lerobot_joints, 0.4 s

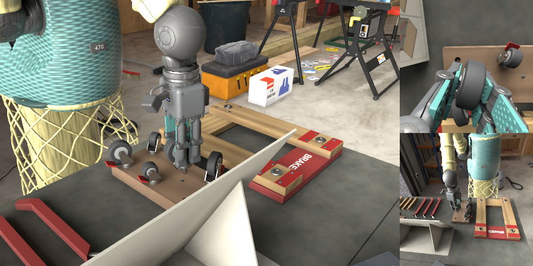R joints 142 4 6 101 -10 -42 119, 761 -198 129, 0 0 -100, -95 31 0, 24. Torso joints 541. Base. Camera 1219 -650 509, -60 65 -47, 74 68 0
{"j1.pos": 141.9, "j2.pos": 4.0, "j3.pos": 6.3, "j4.pos": 101.0, "j5.pos": -10.4, "j6.pos": -41.7, "j7.pos": 118.6, "grip.pos": 22, "t1.pos": 540.7, "forward.pos": 0.0, "left.pos": 0.0, "turn_left.pos": 0.0}

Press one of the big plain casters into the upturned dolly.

{"j1.pos": 149.0, "j2.pos": 2.4, "j3.pos": 11.9, "j4.pos": 109.6, "j5.pos": -12.4, "j6.pos": -41.2, "j7.pos": 115.2, "grip.pos": 0, "t1.pos": 540.5, "forward.pos": 0.0, "left.pos": 0.0, "turn_left.pos": 0.0}
